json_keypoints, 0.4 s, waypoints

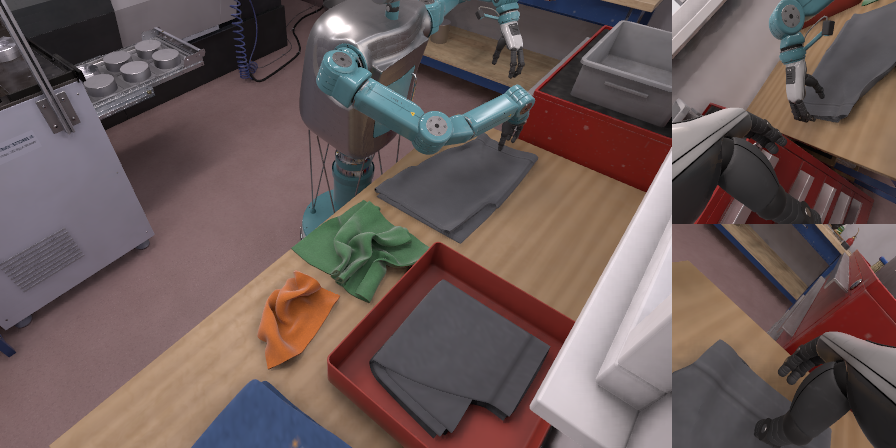R 501 153 36, -1 -5 -100, 6 100 -5, 58, tips 15 11 124, 21 83 125, 4 83 125. L 372 332 182, 0 0 -100, -86 52 0, 83, tips 15 3 125, 21 -96 126, 4 -96 125. Base. Camera 748 -1087 867, -41 54 -74, 79 61 0
{"right": {"points": [501.8, 159.1, 156.0, 498.7, 113.9, 38.3, 503.5, 191.2, 34.0], "thumb": [14.9, 10.5, 124.0], "index": [21.0, 83.2, 125.4], "middle": [4.1, 83.0, 125.3]}, "left": {"points": [372.6, 332.3, 302.4, 328.0, 359.2, 182.5, 416.5, 305.7, 182.3], "thumb": [15.1, 2.8, 124.7], "index": [21.1, -95.6, 125.5], "middle": [3.9, -95.5, 125.4]}, "base": [0.0, 0.0, 0.000]}

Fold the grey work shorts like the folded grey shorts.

{"right": {"points": [501.5, 162.5, 140.7, 498.6, 117.7, 22.8, 503.3, 194.8, 18.8], "thumb": [15.0, 11.0, 124.1], "index": [20.9, 83.0, 125.5]}, "left": {"points": [372.6, 332.3, 302.6, 328.3, 359.1, 182.7, 416.3, 305.8, 182.5], "middle": [4.0, -95.7, 125.4]}, "base": [-0.1, 0.1, 0.000]}
